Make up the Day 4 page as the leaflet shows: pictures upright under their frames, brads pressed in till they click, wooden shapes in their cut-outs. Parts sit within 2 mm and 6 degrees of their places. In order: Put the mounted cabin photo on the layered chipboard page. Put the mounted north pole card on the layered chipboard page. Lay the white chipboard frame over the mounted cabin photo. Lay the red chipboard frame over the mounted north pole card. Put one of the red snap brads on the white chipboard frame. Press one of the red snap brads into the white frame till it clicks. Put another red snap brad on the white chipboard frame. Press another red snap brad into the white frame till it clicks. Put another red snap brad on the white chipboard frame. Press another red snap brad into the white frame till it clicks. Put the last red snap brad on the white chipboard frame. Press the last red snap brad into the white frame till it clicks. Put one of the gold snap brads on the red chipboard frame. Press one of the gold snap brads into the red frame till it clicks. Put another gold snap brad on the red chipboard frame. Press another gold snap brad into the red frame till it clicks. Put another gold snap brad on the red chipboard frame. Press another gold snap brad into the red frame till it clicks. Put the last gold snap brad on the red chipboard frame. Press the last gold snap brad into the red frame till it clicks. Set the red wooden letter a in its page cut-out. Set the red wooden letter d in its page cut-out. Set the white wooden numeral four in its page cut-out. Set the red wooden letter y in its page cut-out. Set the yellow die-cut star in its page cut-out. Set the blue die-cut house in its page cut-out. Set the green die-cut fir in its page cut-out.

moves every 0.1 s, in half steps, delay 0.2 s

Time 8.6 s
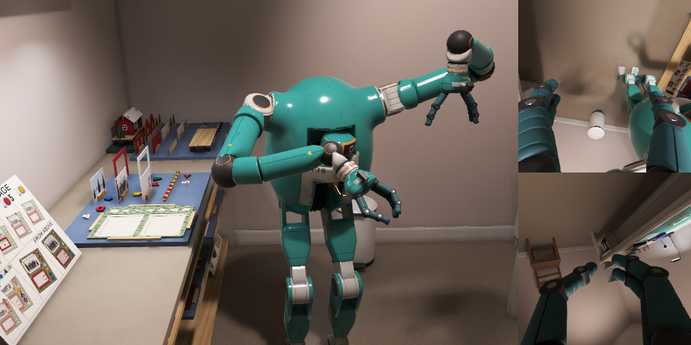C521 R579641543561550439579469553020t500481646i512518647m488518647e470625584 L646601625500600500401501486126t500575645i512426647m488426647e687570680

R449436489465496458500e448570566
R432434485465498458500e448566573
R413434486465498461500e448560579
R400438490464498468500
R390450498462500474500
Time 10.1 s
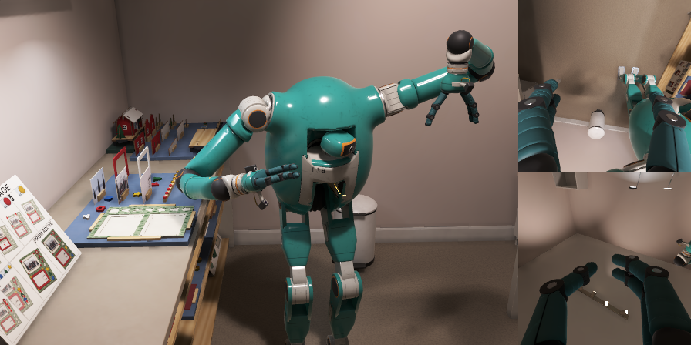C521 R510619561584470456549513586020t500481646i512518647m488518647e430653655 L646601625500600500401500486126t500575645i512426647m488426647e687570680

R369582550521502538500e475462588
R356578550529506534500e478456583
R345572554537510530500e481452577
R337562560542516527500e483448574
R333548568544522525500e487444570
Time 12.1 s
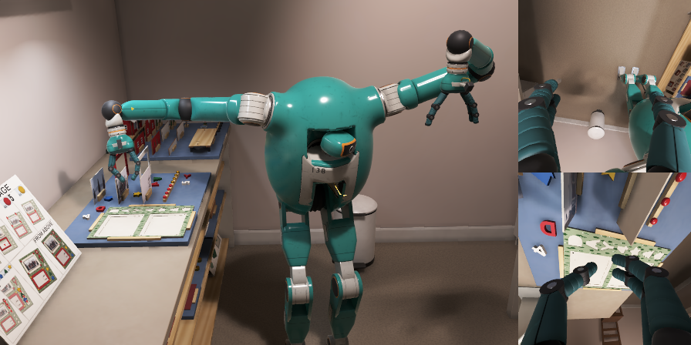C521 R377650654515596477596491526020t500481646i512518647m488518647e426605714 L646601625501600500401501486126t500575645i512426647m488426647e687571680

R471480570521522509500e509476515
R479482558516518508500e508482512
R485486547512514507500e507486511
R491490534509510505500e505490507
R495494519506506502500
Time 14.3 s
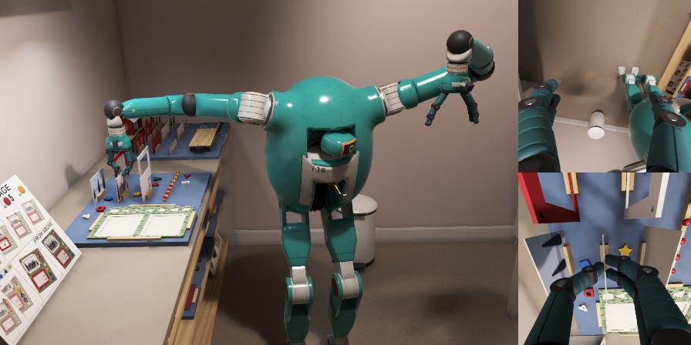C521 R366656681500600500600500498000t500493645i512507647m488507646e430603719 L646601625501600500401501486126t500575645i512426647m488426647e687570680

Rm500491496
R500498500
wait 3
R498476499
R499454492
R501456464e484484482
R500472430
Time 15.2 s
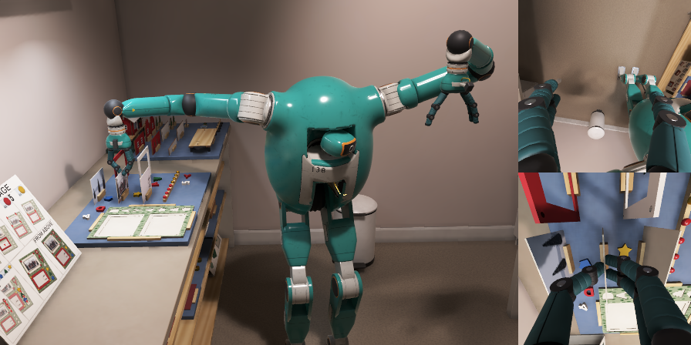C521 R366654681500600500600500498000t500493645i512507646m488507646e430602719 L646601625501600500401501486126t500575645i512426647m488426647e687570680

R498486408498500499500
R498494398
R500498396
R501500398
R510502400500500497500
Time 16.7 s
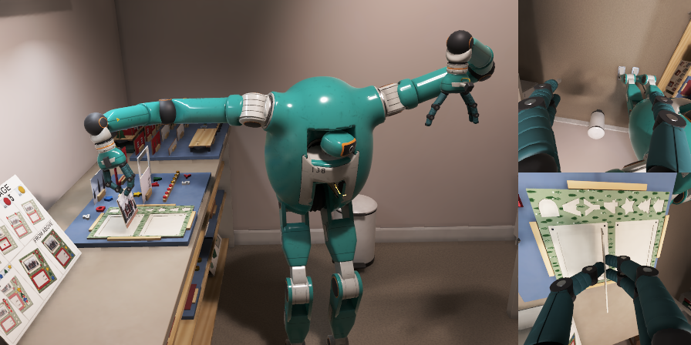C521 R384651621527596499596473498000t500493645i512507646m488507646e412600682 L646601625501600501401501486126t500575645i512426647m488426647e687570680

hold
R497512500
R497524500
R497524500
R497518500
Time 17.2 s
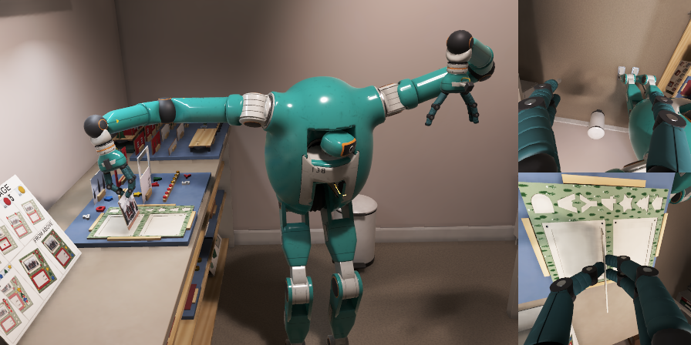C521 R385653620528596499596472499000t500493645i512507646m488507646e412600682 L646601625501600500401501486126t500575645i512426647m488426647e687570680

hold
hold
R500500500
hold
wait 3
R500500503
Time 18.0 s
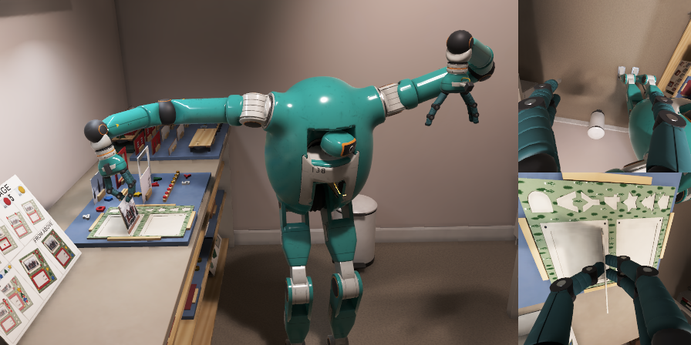C521 R384656620528596499596472499000t500493645i512507646m488507646e412601682 L646601625501600500401501486126t500575645i512426647m488426647e687570680

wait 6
Rt500506497i500495498m500495498
Rt500499500i500499500m500499500
Rt500498500i500501500m500502500
Rt500498500i500503500m500503500
Rt500497500i500504500m500504500
Rt500492500i500508500m500508500
Rt500486500i500513500m500513500
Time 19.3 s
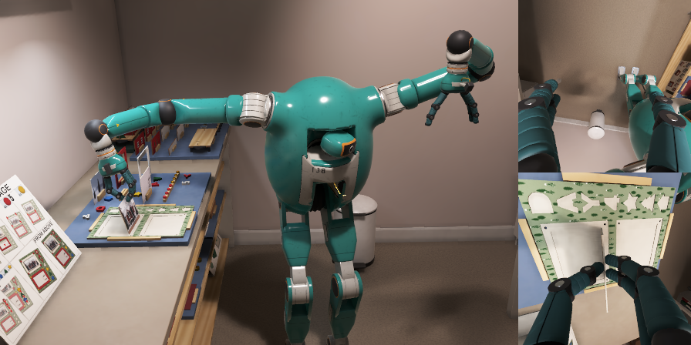C521 R384656621528596499596472499001t500491645i512508646m488509646e412601682 L646601625501600500401501486126t500575645i512426647m488426647e687570680

hold
hold
hold
hold
Ri500501500
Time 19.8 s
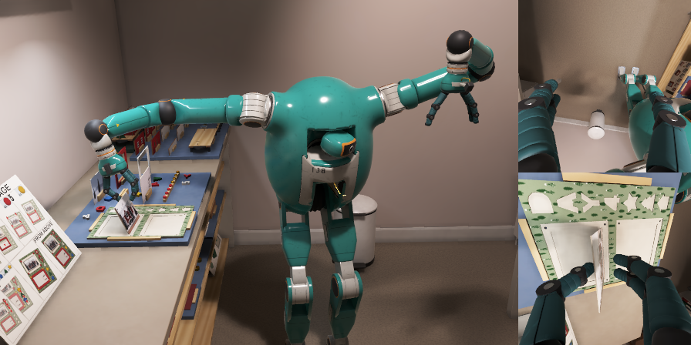C521 R384656621528596499596472499027t500477645i512521646m488521646e412601682 L646601625501600500401501486126t500575645i512426647m488426647e687570680

R496502499
R488504493
R479510485
R471516479
R467522481
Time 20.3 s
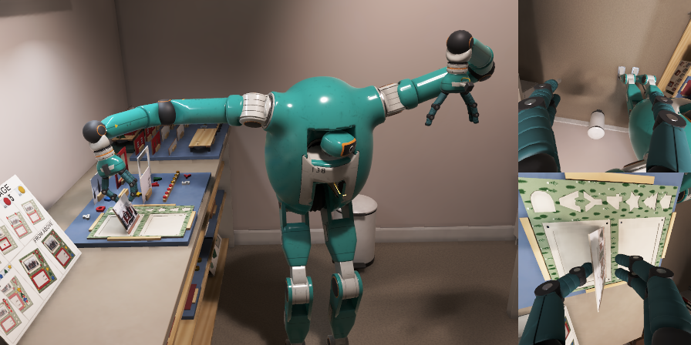C521 R383657620528596499596472498029t500476645i512523646m488523646e411601681 L646601625501600500401501486126t500575645i512426647m488426647e687570680

R464528484
R466532491
R473534496502502501500
R480534499
R486534501
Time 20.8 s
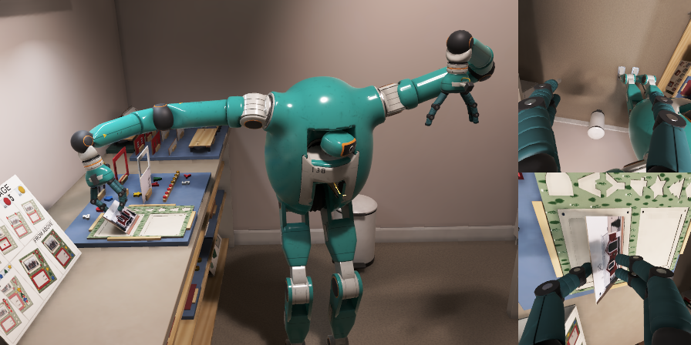C521 R374664616528596499596471498029t500476645i512523646m488523646e410602670 L646601625501600500401501486126t500575645i512426647m488426647e687570680

R492530501
R497526500
R498518499
R494508501
R489502501
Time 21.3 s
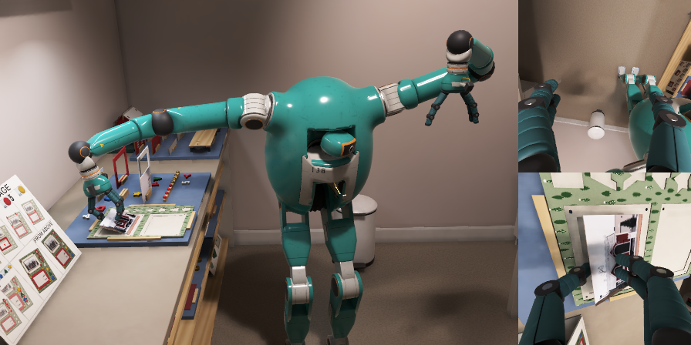C521 R371672616528596499596472498030t500476645i512523646m488523646e410606666 L646601625501600500401501486126t500575645i512426647m488426647e687570680

R487500500
R484498500
R482496500
R489486501500500503500
R502470504499500507500
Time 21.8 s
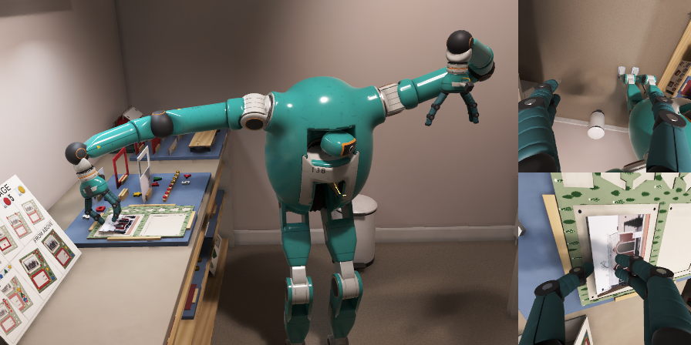C521 R368672616528596499596472497030t500476645i512523646m488523646e410607663 L646601625501600500401501486126t500575645i512426647m488426647e687570680

R518462510501500514500
R533464517502500523500
R540468520500498528500
R536472519500500528500
R531480515499500523500
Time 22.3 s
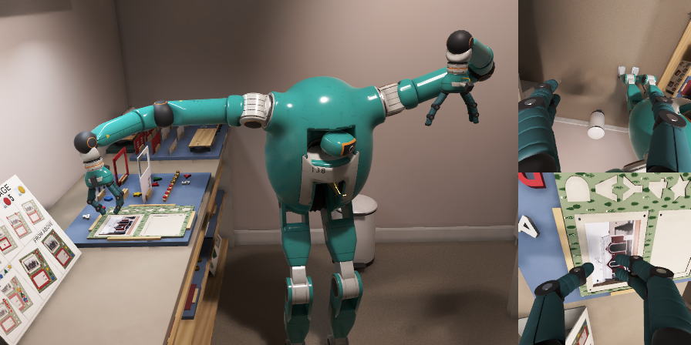C521 R371664618515599500599485498030t500476645i512523646m488523646e410600673 L646601625501600500401501486126t500575645i512426647m488426647e687570680

R521490509500500513500
hold
hold
hold
hold
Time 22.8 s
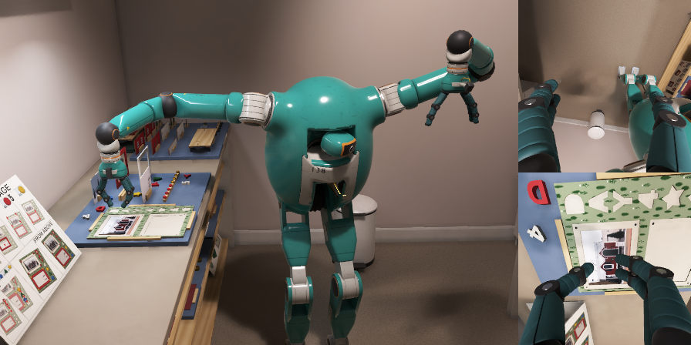C521 R377661621500600500600500498030t500476645i512523646m488523646e413596686 L646601625501600500401501486126t500575645i512426647m488426647e687570680

R503490518t500504500i500495500m500495500e505518519
R507478542e511526540
R513464570t500504500m500496500e522512567
R516452594t500503499e531500582
R518444608t500501500e538512586
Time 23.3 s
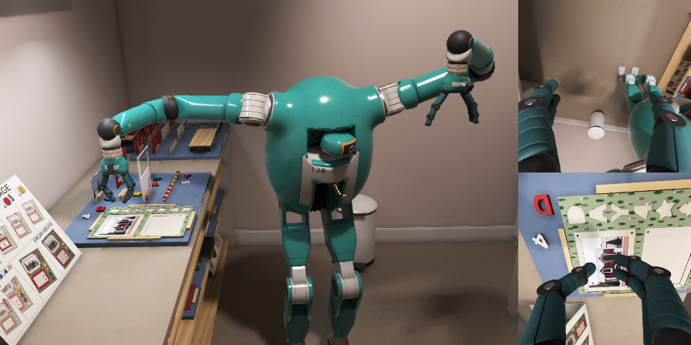C521 R378658627501600500600499498023t500479645i512519646m488519646e414599690 L646601625501600501401501486126t500575645i512426647m488426647e687570680

R518450613t500504499i500497499m500497499e545514584
R520470620t500508498i500493498m500493498
R522490624500500500500t500501500i500499500m500499500
R521502623t500497501i500502501m500502501
R518506613t500495502
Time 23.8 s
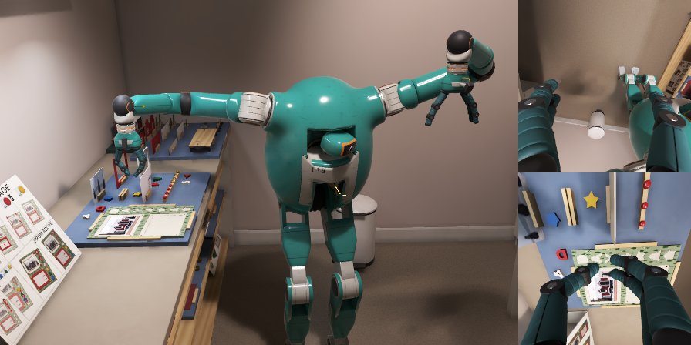C521 R383646657500600500600500498012t500485644i512514645m488514645e426601713 L646601625501600500401501486126t500575645i512426647m488426647e687570680

R516510588
R510512560
R506510531m500501500
hold
R500500500
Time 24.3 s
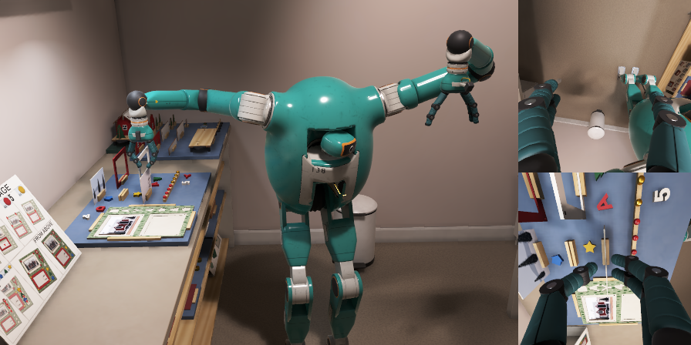C521 R388648681500600499600500498019t500481646i512517647m488517647e442602730 L646601625501600500401501486126t500575645i512426647m488426647e687570680

hold
R500502500502500501500t500504500i500496500m500496500
R501516498t500505500i500495500m500495500
R503530497t500505500i500495500m500495500e501522498
R501534496t500505500i500495500m500495500e501526498
R501528498t500505500i500495500m500495500
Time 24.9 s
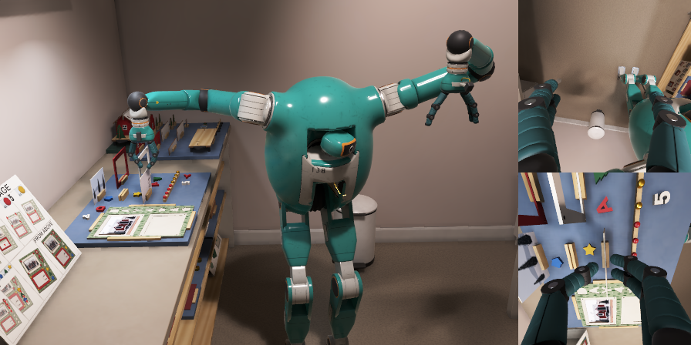C521 R388650681500600500600500498014t500484646i512515647m488516647e443602731 L646601625501600500401501486126t500575645i512426647m488426647e687570680

R500516500t500505500i500495500m500495500
Rt500505500i500495500m500495500
Rt500505500i500495500m500495500
R500500500t500502499i500498499m500499499
Rt500506496i500495497m500496497
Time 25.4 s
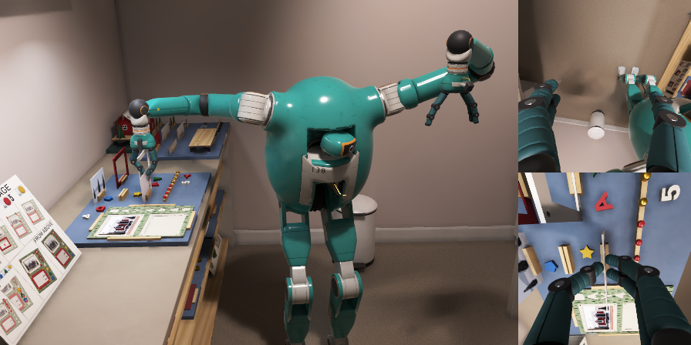C521 R388656681500600500600500498001t500491646i512508647m488509647e443606731 L646601625501600500401501486126t500575645i512426647m488426647e687570680

Rt500511494i500492496m500492496
R500496500t500512494i500491496m500491496
R500474500
R499452492i500491496
R501456457
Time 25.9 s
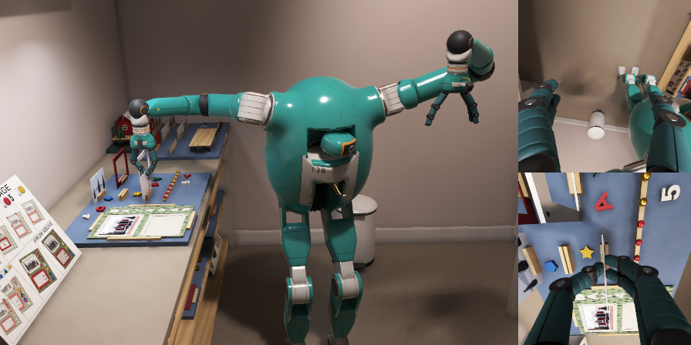C521 R388655681500600500600500498000t500493645i512507646m488507646e443606731 L646601625501600500401501486126t500575645i512426647m488426647e687570680

R506474420500498497500
R523490402499498494500
R541502402499500489500e456508456
R556506406499500486500
R562508409500500484500
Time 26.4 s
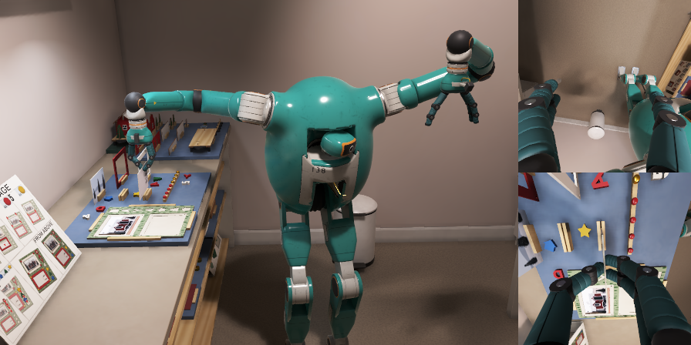C521 R390647667502600500600498499000t500493645i512507646m488507646e435601724 L646601625501600500401501486126t500575645i512426647m488426647e687570680

R564508410500500484500
R564508410497500485500
R562508411497500485500
R561508413497500485500
R557508418499500486500
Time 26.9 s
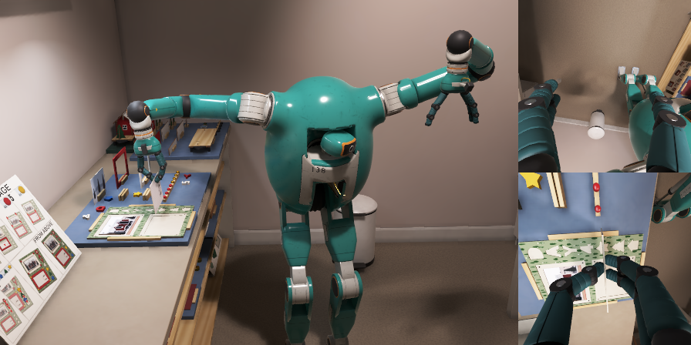C521 R406649642515599500599485498000t500493645i512507646m488507646e424603711 L646601625501600500401501486126t500575645i512426647m488426647e687570680

R551508425500500487500
R537506445500500490500
R521502468498502493500
R510500488
hold
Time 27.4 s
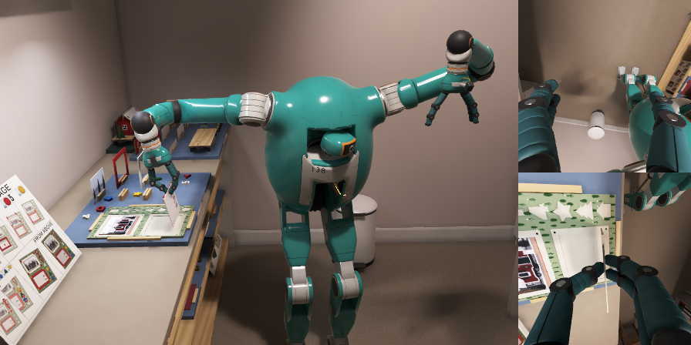C521 R421651620527596500596473498000t500493645i512507646m488507646e415604694 L646601625501600500401501486126t500575645i512426647m488426647e687570680

hold
hold
R496512499
R494524501503500500500
R496524499
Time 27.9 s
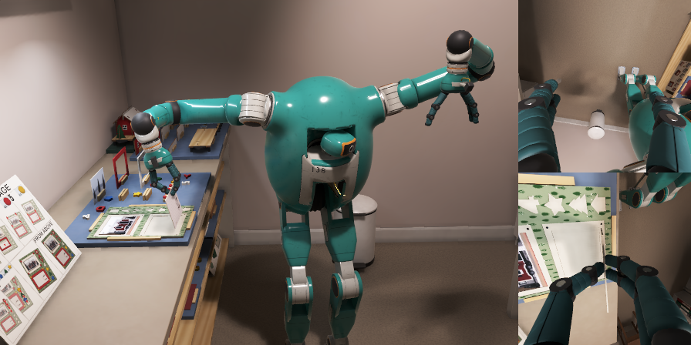C521 R421652620528596498596472498000t500493645i512507646m488507646e415605694 L646601625501600500401501486126t500575645i512426647m488426647e687570680

R498516499
R500508500
hold
hold
Rt500505498i500495498m500496499
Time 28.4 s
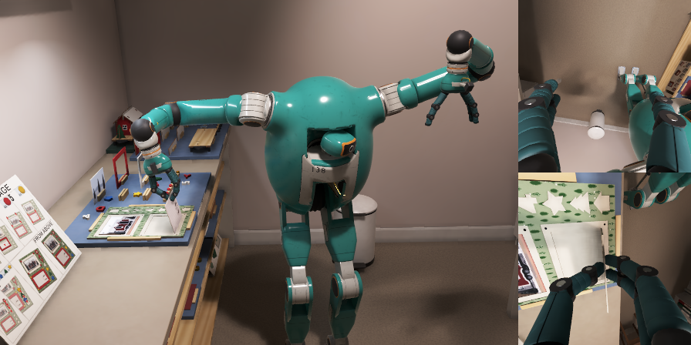C521 R421656619528596500596472497000t500492645i512507646m488507646e415605693 L646601625501600500401501486126t500575645i512426647m488426647e687570680

Rt500501500i500499500m500499500
Rt500498500i500502500m500501500
Rt500497500i500503500m500503500
Rt500496500i500504500m500504500
Rt500492500i500508500m500508500
Rt500487500i500513500m500513500
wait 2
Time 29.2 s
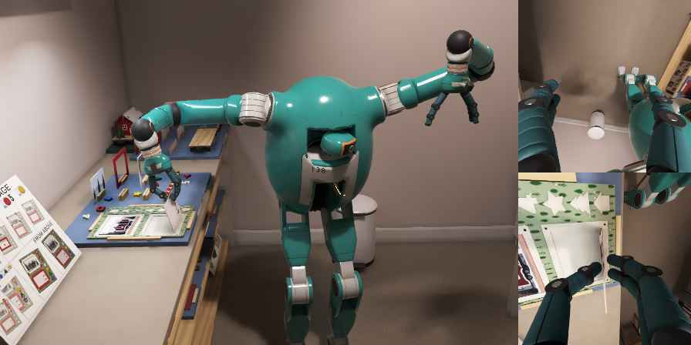C521 R421656620528596500596472497010t500486645i512513646m488513646e415605693 L646601625501600500401501486126t500575645i512426647m488426647e687570680

Rt500497500
hold
Ri500501500
R497502497
R488506493
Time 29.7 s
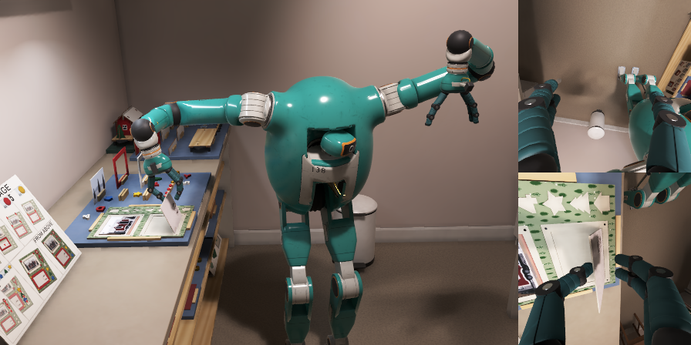C521 R421656620528596500596472497029t500476645i512522646m488522646e415605693 L646601625501600500401501486126t500575645i512426647m488426647e687570680

R477512487
R470516480
R466522482
R465528486
R468532492
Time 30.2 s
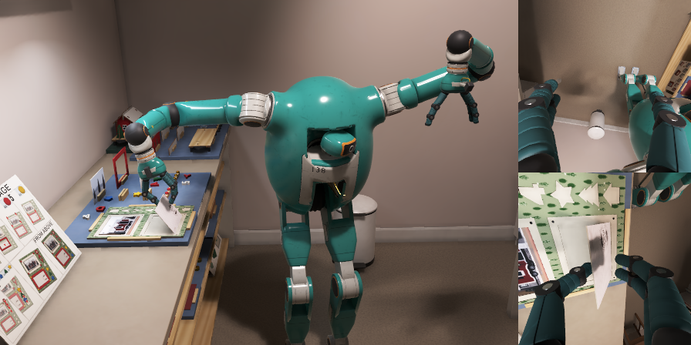C521 R416659616528596500596472498029t500476645i512523646m488523646e414606690 L646601625501600500401501486126t500575645i512426647m488426647e687570680

R473534496
R477534499
R486532499
R493530499
R497526500
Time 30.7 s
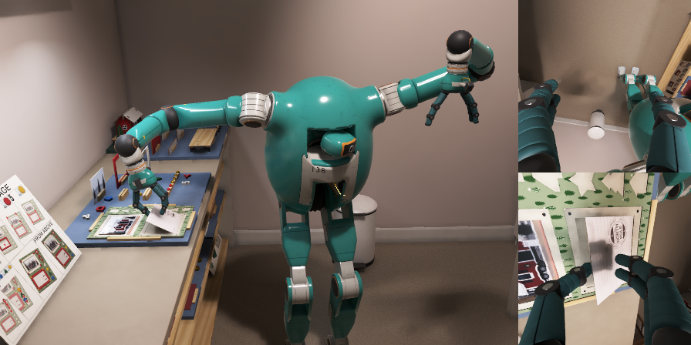C521 R408667615528596500596472498029t500476645i512523646m488523646e413608687 L646601625501600500401501486126t500575645i512426647m488426647e687570680

R499518502
R494508501
R490502500
R487500500
R484498500
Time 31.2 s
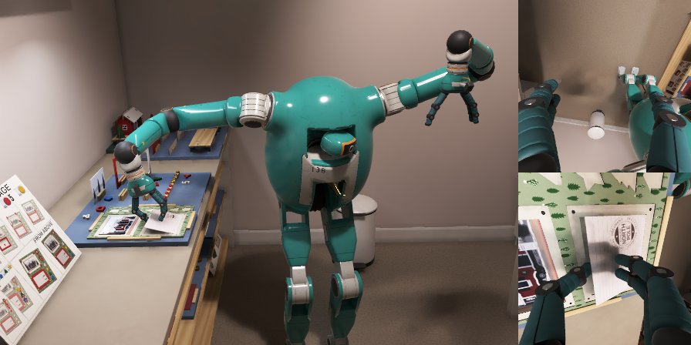C521 R407672615528596500596472497029t500476645i512523646m488523646e413610686 L646601625501600500401501486126t500575645i512426647m488426647e687570680

R483496502
R490484502500500503500
R502470504501500508500
R521460512500500518500
R540458520502500530500e510478542
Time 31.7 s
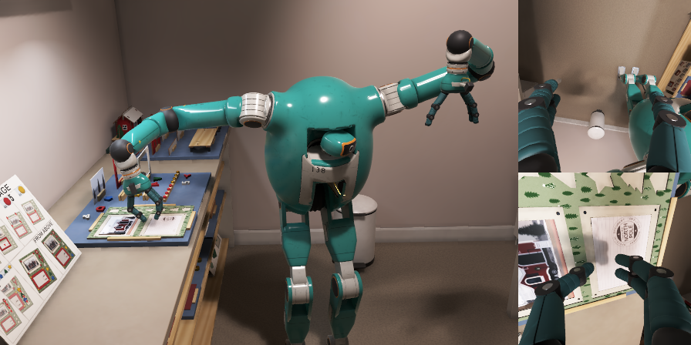C521 R403670615527596500596473497029t500476645i512523646m488523646e413609685 L646601625501600500401501486126t500575645i512426647m488426647e687570680

R546464522501500534500
R539476519500498528500
R525486513502498517500
R511496506502500507500
hold
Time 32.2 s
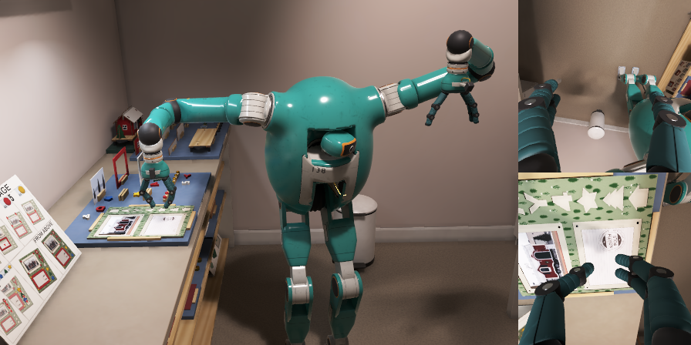C521 R412661620502600500600498498029t500476645i512523646m488523646e415603694 L646601625501600500401501486126t500575645i512426647m488426647e687570680

hold
hold
hold
R497496510t500504500i500496500m500497500
R491492526i500495500m500496500
R481484554t500504500
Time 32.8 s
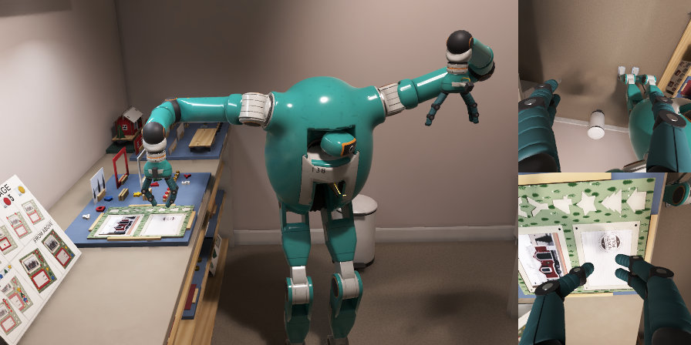C521 R413661621500600501600500498029t500476645i512523646m488523646e415602695 L646601625501600500401501486126t500575645i512426647m488426647e687570680

R471478577t500503499
R464472597t500501500e547524582
R463468609t500504499i500497499m500497499e555524584
R460468615500500500500t500499500i500501500m500501500
R458466618t500504499i500496499m500497499
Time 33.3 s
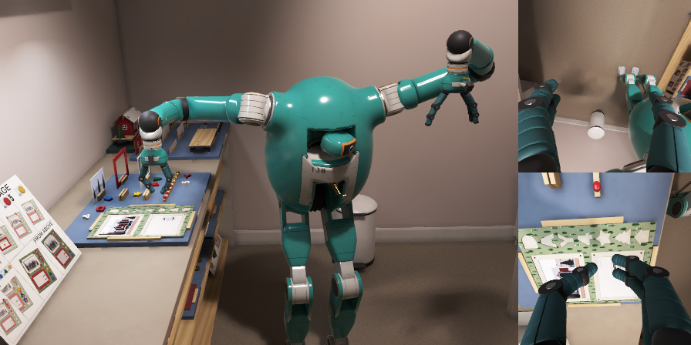C521 R406655639500600500600500498020t500481645i512518646m488519646e423604709 L646601625500600500401501486126t500575645i512426647m488426647e687570680

R459466614t500498501i500501501m500500501
R457466615t500499501
R457466615m500501501
R459466616i500501500
R460470615e540486530
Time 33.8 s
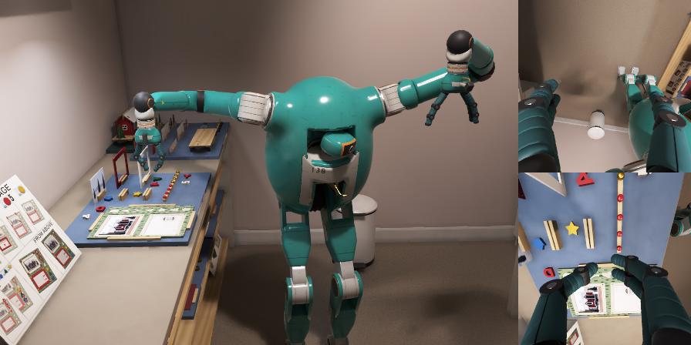C521 R394645674501600500600499498019t500481645i512518647m488518647e441601730 L646601625500600500401501486126t500575645i512426647m488426647e687571680

R459476616e534490525
R458488618e526490519
R456498619502500501500e520490514
R459504616e512496507
R462506606e506498502
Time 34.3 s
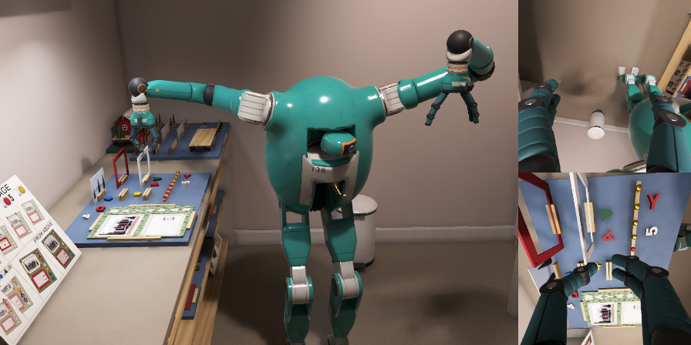C521 R385640702501600500600499498020t500481645i512518647m488518647e449598735 L646601625500600500401501486126t500575645i512426647m488426647e687570680

R471510582e498500499
R480512556
R489510530
hold
hold
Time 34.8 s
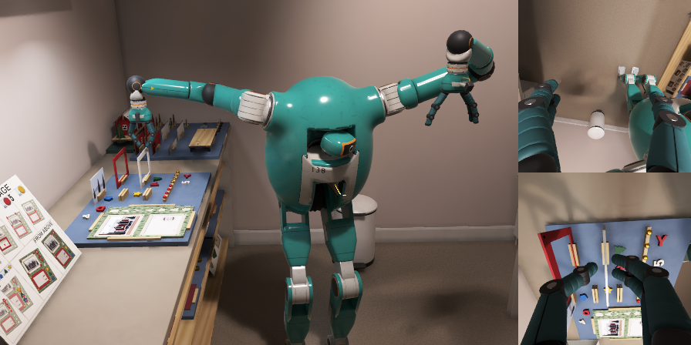C521 R377642725501600499600499498020t500481645i512518647m488518647e450597736 L646601625500600500401501486126t500575645i512426647m488426647e687570680

hold
hold
hold
R503514497t500505500i500495500m500495500
R507528495
R505534497t500505500i500495500m500495500
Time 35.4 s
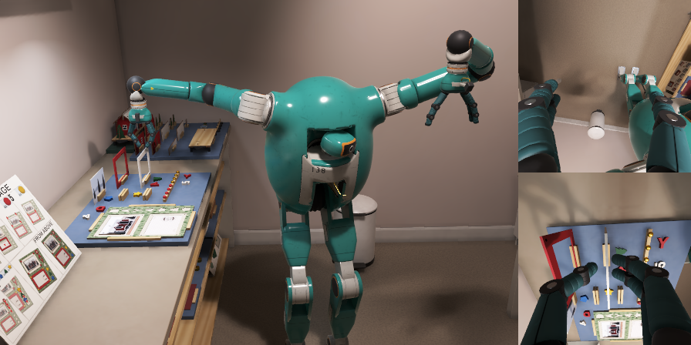C521 R377642725500600500600500498020t500481645i512518647m488518647e450597736 L646601625501600500401501486126t500575645i512426647m488426647e687570680

R501528498t500505500i500495500m500495500
R498516499t500505500i500495500m500495500
R500506500t500505500i500495500m500495500
Rt500505500i500495500m500494500
Rt500501500i500495500m500494500
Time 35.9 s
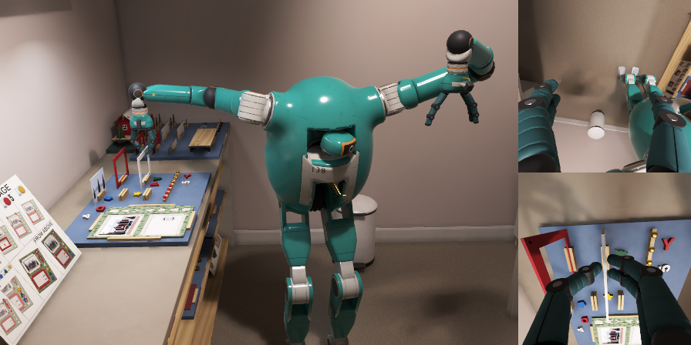C521 R378649724500600500600500498005t500489646i512511647m488511647e451601736 L646601625501600500401501486126t500575645i512426647m488426647e687570680

R500500500t500503498i500497498m500497498
Rt500508496i500494497m500495497
Rt500514493i500492495m500492495
hold
R500486500t500513494i500491496m500491496
R500462500
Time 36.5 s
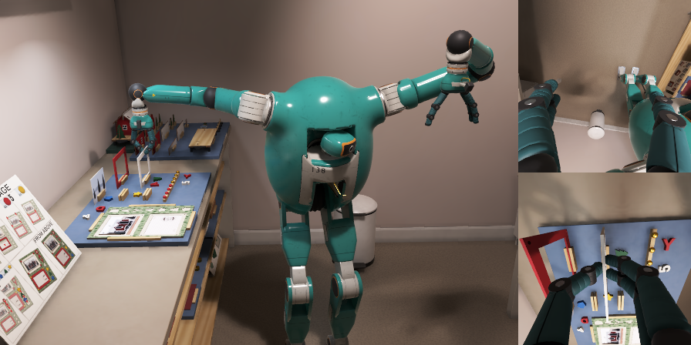C521 R378649725500600500600500498000t500491645i512508646m488508646e451601736 L646601625501600500401501486126t500575645i512426647m488426647e687570680

R501452477
R501462439e485490490
R501480408500500497500
R504496394499500494500
R508502390499500492500
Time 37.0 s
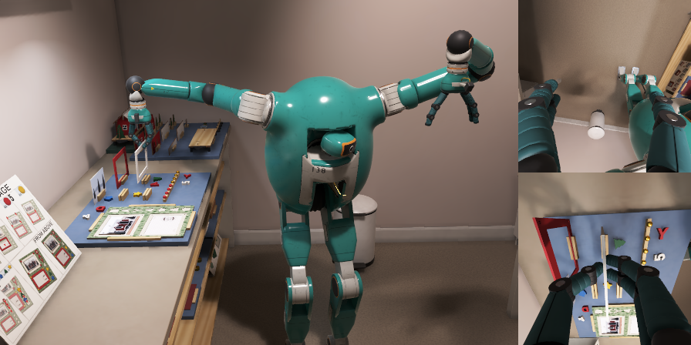C521 R378640713501600500600499498000t500492645i512508646m488508646e448597734 L646601625501600500401501486126t500575645i512426647m488426647e687570680

R509504391499500492500e457508467
R510506390499500492500
R512506391499500489500
R511504392499500489500
R511504392498500490500
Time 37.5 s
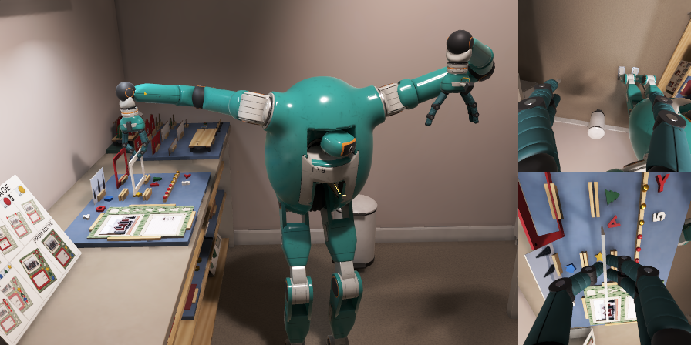C521 R380642684509600500600491498000t500492645i512508646m488508646e436598725 L646601625501600500401501486126t500575645i512426647m488426647e687570680

R510506390499500492500e450508441
R511506392500500490500e449510433
R511504392499500489500
R511504392498500490500
R511504392499500492500
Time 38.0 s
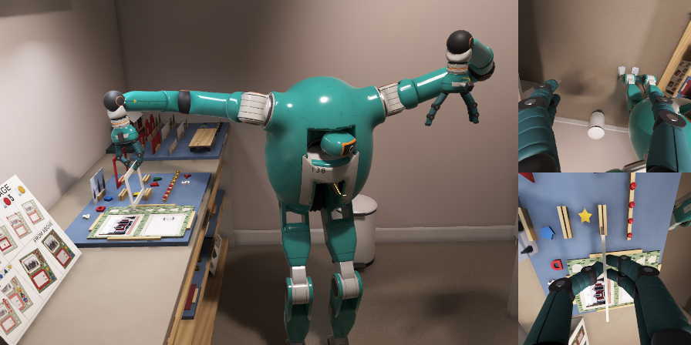C521 R383643658517599501599483498000t500492645i512508646m488508646e425599713 L646601625501600501401501486126t500575645i512426647m488426647e687570680

R511506392500500490500
R509504404499500492500
R508504421498500493500
R506502445498500496500
R505500465
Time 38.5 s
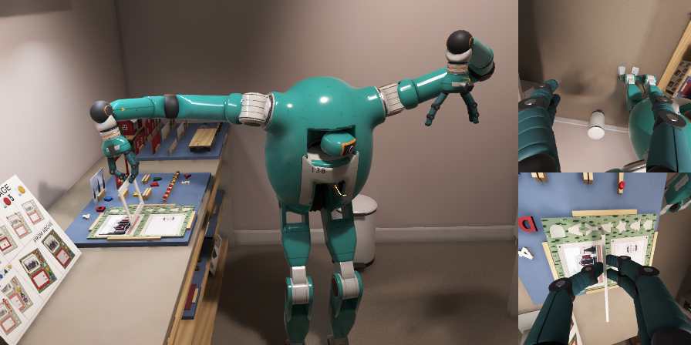C521 R385644630525597500597475498000t500492645i512508646m488508646e414598692 L646601625501600500401501486126t500575645i512426647m488426647e687570680

R502500481498500499500
hold
hold
hold
hold
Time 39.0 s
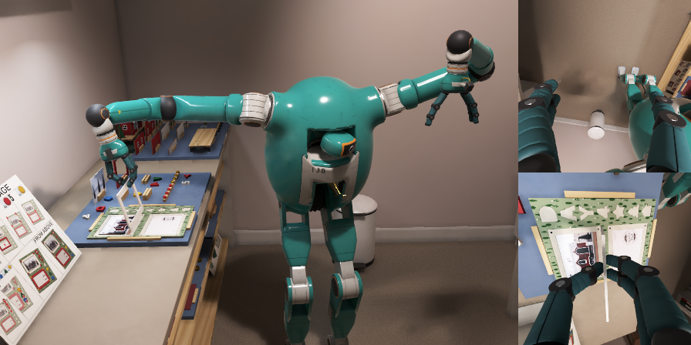C521 R386644623527596500596473498000t500492645i512508646m488508646e412598685 L646601625501600500401501486126t500575645i512426647m488426647e687570680

hold
R500502500
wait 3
R499512502
R497524500498500499500
R497524500
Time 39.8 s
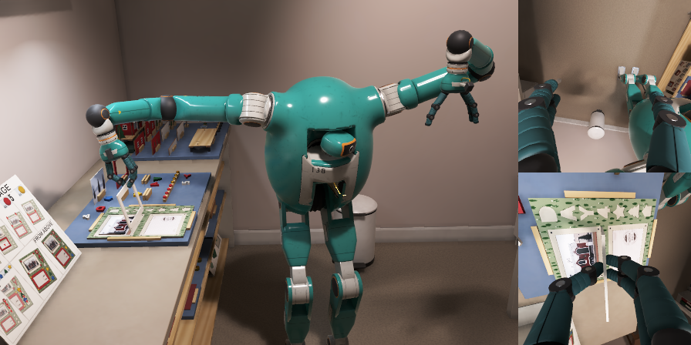C521 R386645624527596499596473498000t500492645i512508646m488508646e412598685 L646601625501600500401501486126t500575645i512426647m488426647e687570680

R497516500
hold
hold
hold
Rt500509496i500493497m500493497
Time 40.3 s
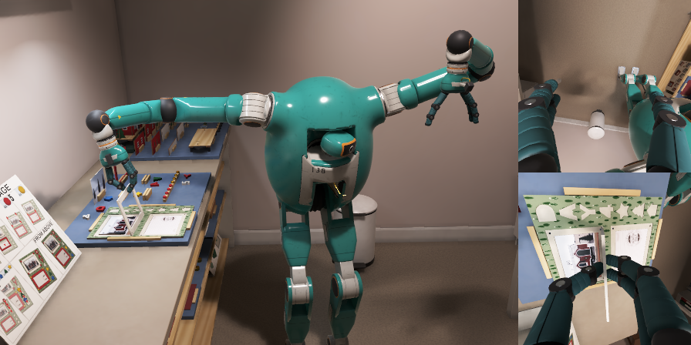C521 R386649624528596499596472498000t500492645i512508646m488508646e412600685 L646601625501600500401501486126t500575645i512426647m488426647e687570680

Rt500503499i500498499m500497499
Rt500499500i500501500m500501500
Rt500498500i500502500m500502500
Rt500497500i500503500m500503500
Rt500496500i500504500m500504500
Rt500488500i500512500m500512500
Rt500488500m500512500
Ri500509500
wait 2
